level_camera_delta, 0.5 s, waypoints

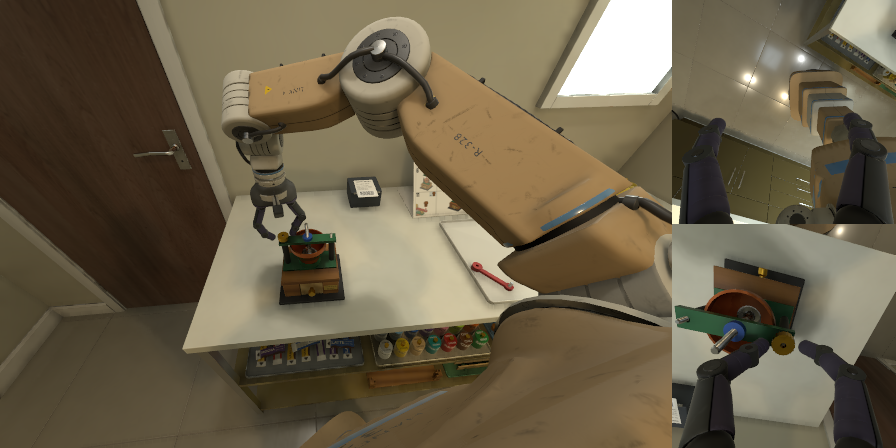R -127 400 413, 0 100 0, -96 0 -28, 32, tips 0 -24 146, 0 24 146. L -415 154 -17, 0 100 0, 81 0 58, 126, tips 0 75 146, 0 -74 147. Base. Head -36 42. Camera 592, 0 67 74, 100 0 0

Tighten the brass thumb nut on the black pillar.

R499500501499365500501t500500500i500500500 L500500500500500500500 B500500500
